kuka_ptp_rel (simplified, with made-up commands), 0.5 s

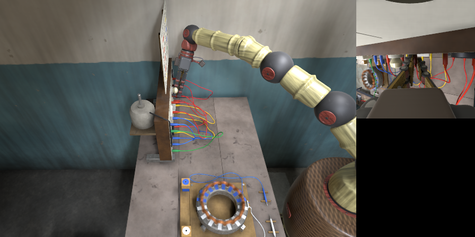R joints 41 58 8 33 28 88 -46, 722 -427 220, 23 42 -88, 9 -91 -41, 9. Torso joints 229. Base. Camera 596 461 984, 10 -68 -73, -99 -11 -3

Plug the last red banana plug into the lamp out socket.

PTP_REL {A1 0.13, A2 -1.38, A3 0.77, A4 1.28, A5 -0.05, A6 -0.32, A7 -0.61}
GRIP(22.5)
SET_base({forward 0.4, left -0.1, turn_left 0.04})
